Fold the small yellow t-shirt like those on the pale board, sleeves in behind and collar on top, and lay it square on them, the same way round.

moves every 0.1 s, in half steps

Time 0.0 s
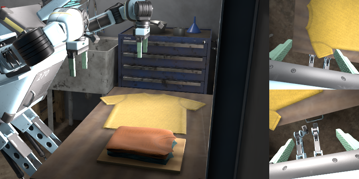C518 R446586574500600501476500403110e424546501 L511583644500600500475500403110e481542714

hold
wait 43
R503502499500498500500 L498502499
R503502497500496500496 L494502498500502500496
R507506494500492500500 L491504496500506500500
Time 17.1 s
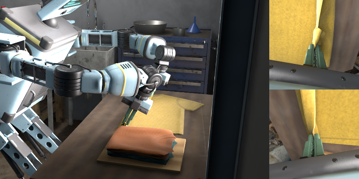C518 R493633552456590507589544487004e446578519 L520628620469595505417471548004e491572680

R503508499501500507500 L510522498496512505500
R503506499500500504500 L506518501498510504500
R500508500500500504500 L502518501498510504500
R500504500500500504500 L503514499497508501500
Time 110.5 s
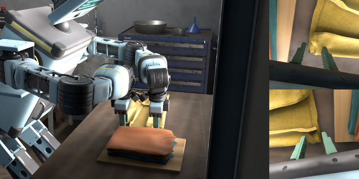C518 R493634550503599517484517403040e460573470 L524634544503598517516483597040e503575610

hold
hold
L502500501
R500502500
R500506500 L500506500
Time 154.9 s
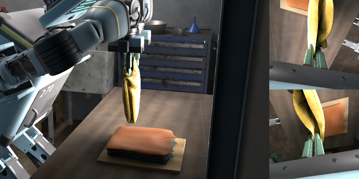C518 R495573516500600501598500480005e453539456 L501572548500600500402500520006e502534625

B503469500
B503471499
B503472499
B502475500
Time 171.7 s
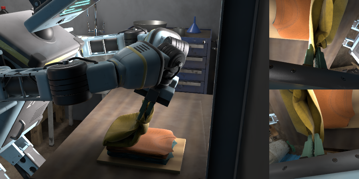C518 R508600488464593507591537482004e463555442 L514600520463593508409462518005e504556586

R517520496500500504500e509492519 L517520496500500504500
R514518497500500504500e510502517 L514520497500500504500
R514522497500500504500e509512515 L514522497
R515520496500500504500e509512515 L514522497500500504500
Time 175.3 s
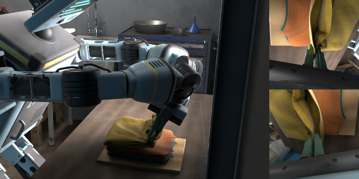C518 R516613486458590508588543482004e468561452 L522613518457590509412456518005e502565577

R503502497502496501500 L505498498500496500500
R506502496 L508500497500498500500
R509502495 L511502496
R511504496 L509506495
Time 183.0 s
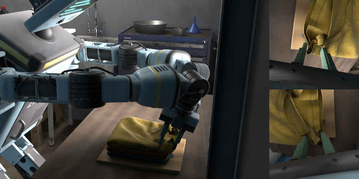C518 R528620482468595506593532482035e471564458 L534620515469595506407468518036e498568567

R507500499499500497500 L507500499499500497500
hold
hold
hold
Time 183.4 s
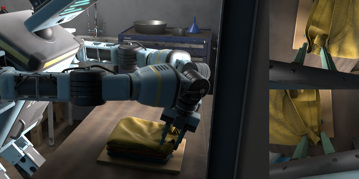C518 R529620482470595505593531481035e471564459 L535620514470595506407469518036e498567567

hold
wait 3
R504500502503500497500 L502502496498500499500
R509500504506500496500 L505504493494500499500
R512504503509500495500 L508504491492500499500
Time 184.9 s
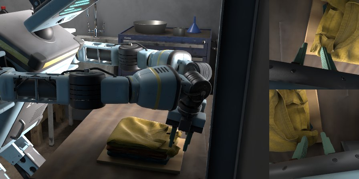C518 R537621482483598512597519482035e471565458 L542622511479598496404480521036e498568567

R518502493498500490500 L520500498498500490500
R518500494499500491500 L520500500499500491500
R518498494499502491500 L518498499499498491500
R517496496497502492500 L517496496499498491500
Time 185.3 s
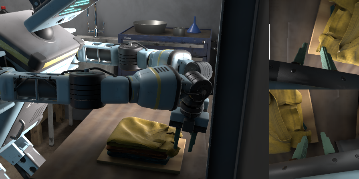C518 R541622481490599512598512481035e471565458 L546622511486599495403487520036e498568567

R515494496495500491500 L518494499499500491500
R513490495495500491500 L513490499499500491500
R509484493497500492500 L511484500499500491500
R506478496497500492500 L508478501499500491500e508474517
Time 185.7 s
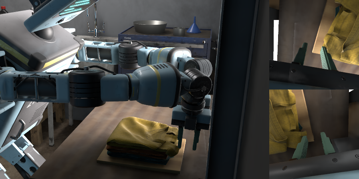C518 R543619480496600508598506481035e470563457 L549619511492600494402494520036e499566568

R503472497497502492500 L504474502501500492500e506472518
R496468498496502494500e490472483 L497468503501498492500
R492464499496500494500e489468480 L492464503501498494500
R485462500496500498500e487470484 L487462505502500496500
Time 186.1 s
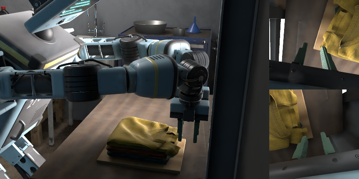C518 R543612480501600505598500480035e468558453 L549613511499600495402499519036e500560573

R480464502496500500500 L480464507503500497500
R472470503495500502500 L475468507504500500500
R468472504 L472470510504500500500
R467476506497500501500 L468476508
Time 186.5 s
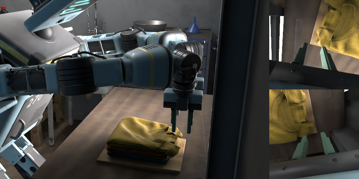C518 R537605480501600502598500480035e466552449 L544605513500600498402500519036e501554578

R466480503497500501500 L467480510503500499500
R470488504 L469488506
R473492506497500501500 L472492503502500501500
R479496504 L479496504
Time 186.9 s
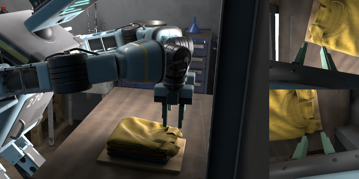C518 R531602481501600500598499480035e463550444 L537602514501600500402501519036e502551583

R485496504 L485496504
hold
L497500501
hold
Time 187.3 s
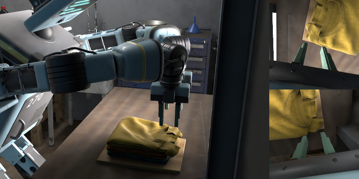C518 R529601482500600500598500480035e462549443 L535602515500600500402500519036e502550585

hold
R496502500501500503500 L500502500501500503500
R493506501 L496504500503502503500
R488510502502498505500 L491510501502502505500
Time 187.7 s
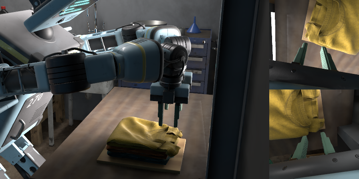C518 R528602482499600500598501480035e462549443 L535602515499600501402499520036e502551584

R484514502503500508503 L489514500501500507500
R483516504502500510500 L488516502502500510500
R481518505502500510500e500500500 L488516502502500510503
R482518506501500509500e498502499 L488516502501500509500
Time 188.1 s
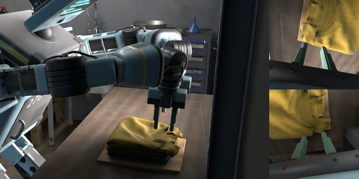C518 R524606482493600502598508481038e462551442 L532605515492600502402492520038e503554584

R485518504501500509500 L488518502501500509500
R488520503503500508500 L490518502501500507500
R488520502501500507500 L491520501503500508500
R490520502501500507500 L493518501501500507500
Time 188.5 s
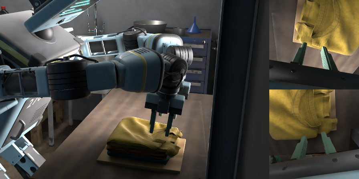C518 R521610483487599503597514481038e462553442 L530609516486599503403486519039e503557583

R492522503501500507500 L493520501502500505500
R493522501501500507500 L495522502502500505500
R494520499 L496522500502500505500e499510497
R496520500500500504500e504508502 L496520500500500504500e502508496
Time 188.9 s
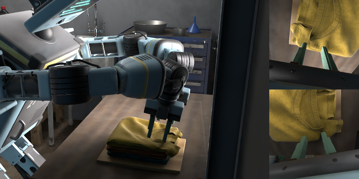C518 R520614483482598504596518481038e463556442 L529614516482598504404481519039e503559582

R497518501500500504500 L497516501500500504500e500504496
R499512502501500503500 L500510500e499502497
R500510500 L498510499e501506498
R501504498 L498504499
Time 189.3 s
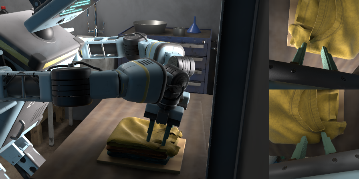C518 R519618484480598504596521481038e464558443 L528617516480598504404479519039e503561582

hold
hold
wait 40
L500502500
R503502499 L502506501499498502500
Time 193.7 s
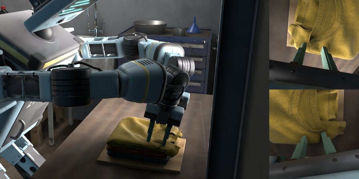C518 R519618483480598504596521481038e464558443 L528617516480598504404479519039e503561582

R503506499 L502508501
R503508499 L500510500500500500500
R502510501 L500512500
R502510501 L500512500
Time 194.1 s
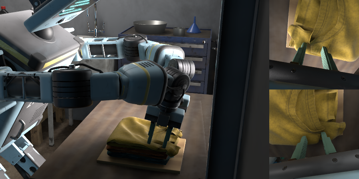C518 R520620483480598504596521481038e464559443 L528619516479598504404479519039e503562582

R502510501 L500510500
R500508500 L500508500
hold
L500502500
R500502500
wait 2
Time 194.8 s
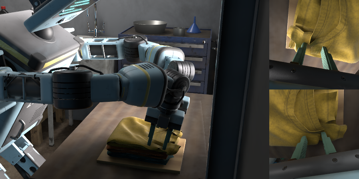C518 R520621483480598504596521481038e464559443 L528621516480598504404479519039e503563582

hold
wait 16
R501500498499500497500 L500500500500500496500
R501500498499500493500 L500500500498500490500
R500500500497500492500 L498498499497500488500
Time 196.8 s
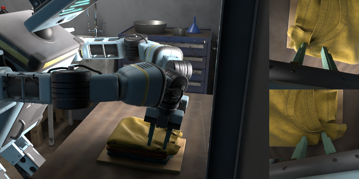C518 R520621483483598504597517481038e464559442 L528621516484599503403484519039e504562583

R500500500497500492500 L498498499497500488497
R500500500499500493500 L500500500498500490500
R500500500500500496497 L500500500499500493500
R500500500499500497500 L498498499
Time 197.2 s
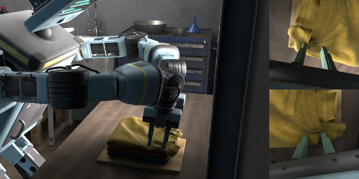C518 R520621483487599502597513481035e462558440 L528620516491600502402491519036e504561586

R498500499499500497497 L497498501499500497497
R497500501 L497500501499500497500
R497500501501500498497 L498500499499500497496
R497500501 L498500499
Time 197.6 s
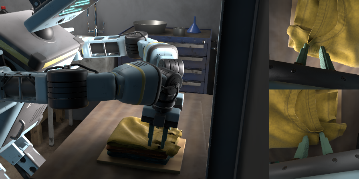C518 R519620483489599502597511481029e462558440 L527620516493600501402493519029e505560587

R496500500500500500495 L497500501501500498496
L497500501
R496500500 L497500501
L497500501
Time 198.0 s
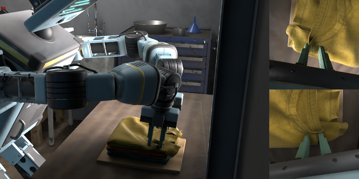C518 R519620483489599502597511481024e461558439 L527620516494600502402493519025e505560588

hold
hold
R500500500501500498503
hold
R500500500500500500497
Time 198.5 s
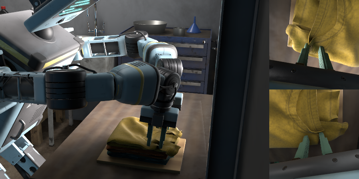C518 R518620483490599502598511481027e461558438 L527620516494600501402493519025e505560588

hold
hold
hold
R497500501499500497496 L497500501498500499496
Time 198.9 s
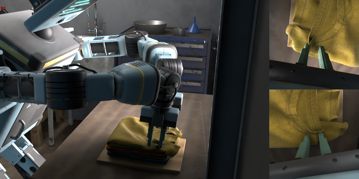C518 R518620484489599502598511481020e461558439 L527620516494600501402494519022e505560588

R497500503499500497490 L496498500499500497490
R495500502499500497500 L495498502
R496500500501500498497 L493500501501500498497
R496500500
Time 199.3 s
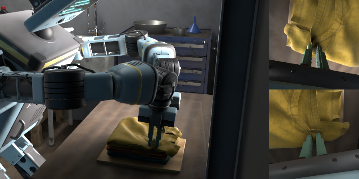C518 R518620484491600502598509481012e460557437 L525620516495600501402495519012e505559589

R495498502500500500494 L497500501500500500494
R495498502498500499494 L495500502498500499494
R496498500 L493498501
R496500500
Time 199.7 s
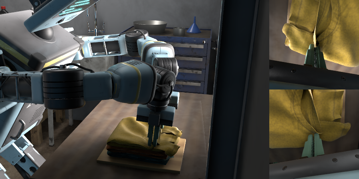C518 R516620484492600501598508480004e460557437 L524620516496600500402496519003e505559590

R496500500 L497500501
hold
hold
R500498500 L500500500
L500498500
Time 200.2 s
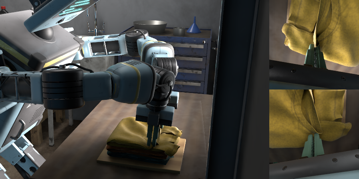C518 R516620484492600501598508481004e460557437 L524620517496600500402496519003e505559591

R500496500501500503500 L500496500503500503500
R500492500503500508500 L498492499503500508500
R499490502504500511500 L497490501502500512500
R497486501502500512500e507492514 L497486501501502513500
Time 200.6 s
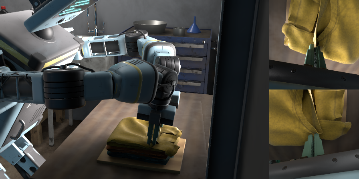C518 R516618484487599503597513481004e461557438 L524618517491600502402491519003e505559589

R497482501501500513500 L497484501503500514500
R497480501503500514500 L496482500503500512500
R496484500503500512500 L496484500502500510500
R497484501502500510500 L497482501502500510500
